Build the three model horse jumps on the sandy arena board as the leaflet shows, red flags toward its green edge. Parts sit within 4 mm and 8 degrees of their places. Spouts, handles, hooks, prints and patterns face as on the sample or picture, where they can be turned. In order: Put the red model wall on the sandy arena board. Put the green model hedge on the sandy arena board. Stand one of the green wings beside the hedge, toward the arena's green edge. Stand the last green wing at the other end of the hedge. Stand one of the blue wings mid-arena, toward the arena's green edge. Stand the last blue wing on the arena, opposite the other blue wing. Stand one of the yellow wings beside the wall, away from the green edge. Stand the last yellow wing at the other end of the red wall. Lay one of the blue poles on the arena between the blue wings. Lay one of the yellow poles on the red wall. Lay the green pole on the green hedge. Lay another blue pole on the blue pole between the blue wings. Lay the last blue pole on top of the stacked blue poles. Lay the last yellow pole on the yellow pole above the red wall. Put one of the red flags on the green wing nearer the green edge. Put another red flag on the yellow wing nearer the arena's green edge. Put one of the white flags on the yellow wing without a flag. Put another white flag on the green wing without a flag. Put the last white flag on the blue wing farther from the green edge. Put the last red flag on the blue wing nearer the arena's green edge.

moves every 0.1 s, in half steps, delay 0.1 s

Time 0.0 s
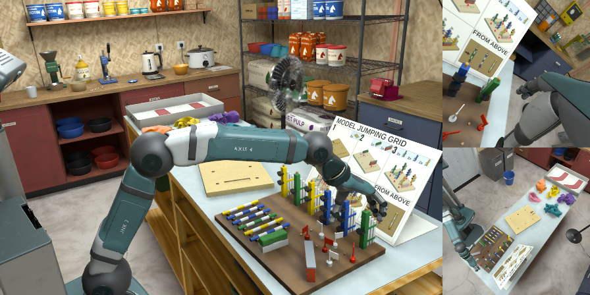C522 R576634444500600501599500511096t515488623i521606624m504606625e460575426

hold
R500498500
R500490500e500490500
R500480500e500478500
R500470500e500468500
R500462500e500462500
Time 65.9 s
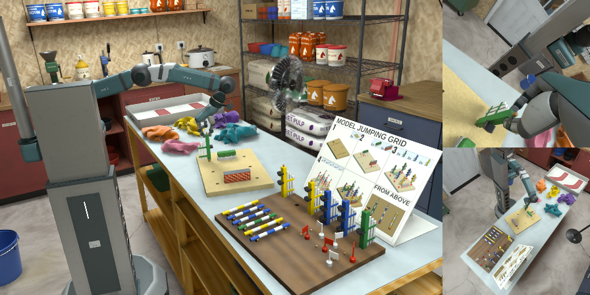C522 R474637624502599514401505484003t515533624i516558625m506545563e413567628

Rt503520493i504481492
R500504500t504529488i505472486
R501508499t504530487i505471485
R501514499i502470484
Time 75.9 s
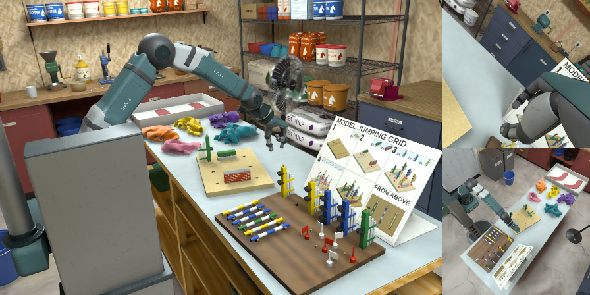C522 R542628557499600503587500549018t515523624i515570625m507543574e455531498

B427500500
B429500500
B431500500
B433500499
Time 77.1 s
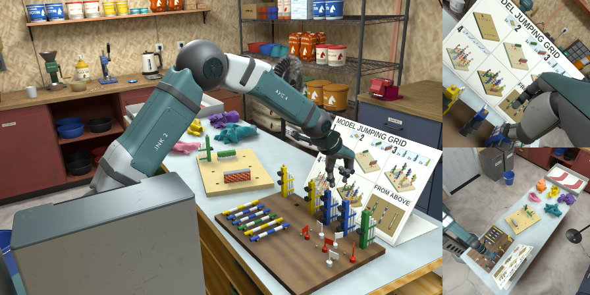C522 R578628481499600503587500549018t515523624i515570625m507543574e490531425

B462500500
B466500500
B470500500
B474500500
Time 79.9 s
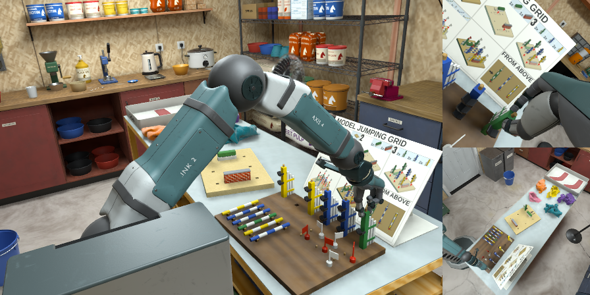C522 R589640459498600503587500549006t516531624i516560626m507543574e506536403

Rt500502499i500496498
Rt500509497i501490496m500500498
Rt501515495i502485494m500500497
Rt502517494i503485494m500500497
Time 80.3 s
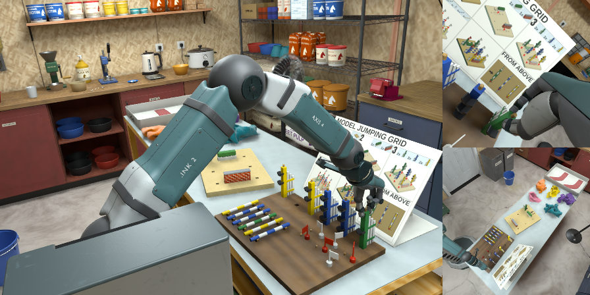C522 R589640459498600503587500549004t515531624i516557625m507543573e506536403

Rt502517495i503485494m500500497
Rm500500497
Rm500500497
Rm500500497
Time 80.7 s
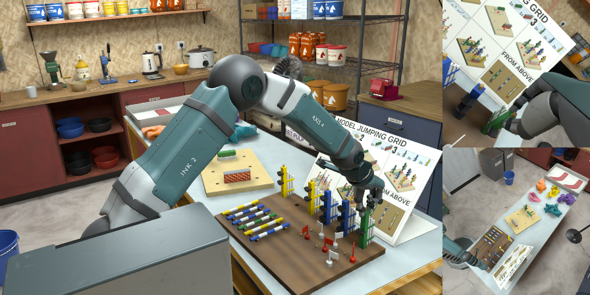C522 R589640459499600503587500549003t515532624i517557625m507543569e506536403

R499496499
R499480499i502484494m500500497
R501460499
R509446489500502500500m500500497
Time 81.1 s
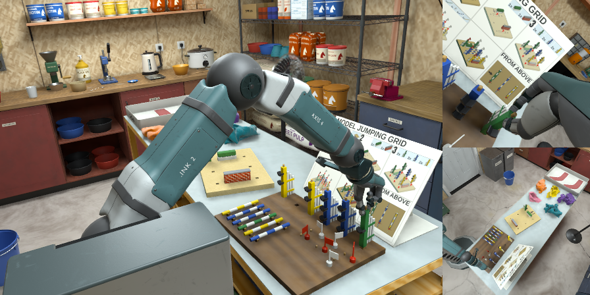C522 R589637459499600503587500549003t515532624i517557625m507544566e505535402

R515440475500504500500
R524428459500508500500
R532414446500510500500t503516495m500501499
R536404439500512500500
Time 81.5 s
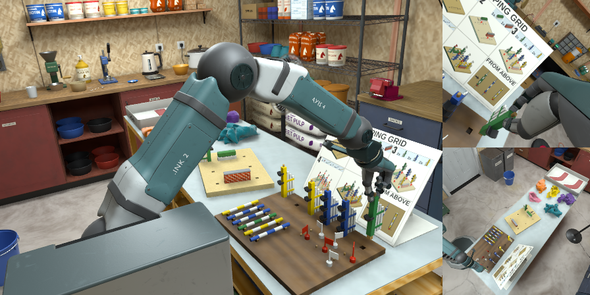C522 R593623453499600503589500545003t515533624i517557625m507544564e502530398

R538404438500512500500
R538408441500512500500
R535414443499512501500
R527432453499510501500
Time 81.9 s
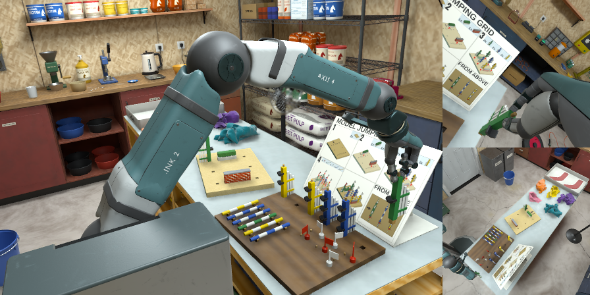C522 R601603441499600503593500537003t516533624i517557625m507545563e499525391

R520450465500506500500
R511474482
hold
R501500499500500500500
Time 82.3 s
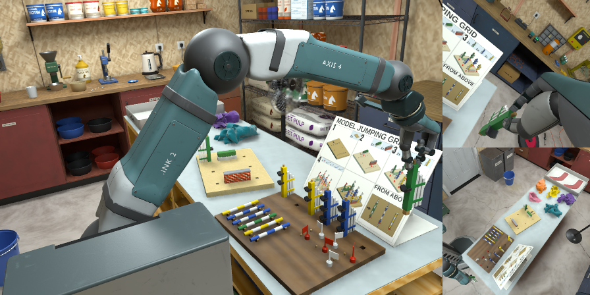C522 R604594435499600503594500533003t516533624i517557625m507545563e499524388

R501500499
hold
hold
B501500500
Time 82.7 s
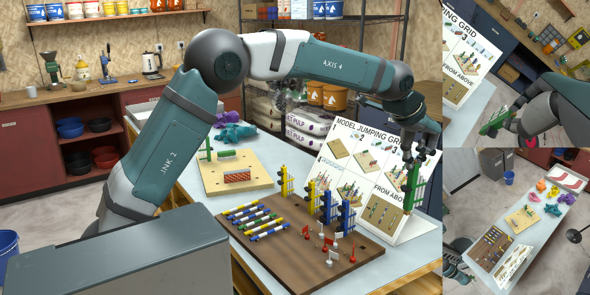C522 R605594435499600503594500533003t516533624i517557625m507545563e499524388

B504500500
B509500500
B514500500
B519500500
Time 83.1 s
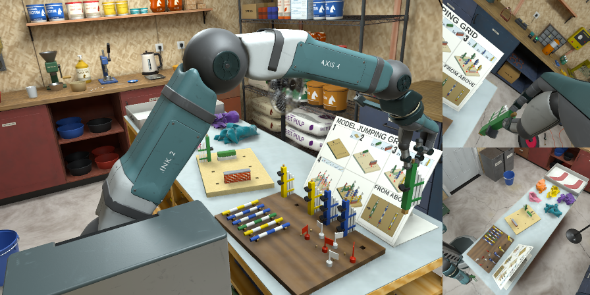C522 R604594437499600503594500533003t516533624i517557625m507545563e498524389

B524500500
B529500500
B534500500
B538500500
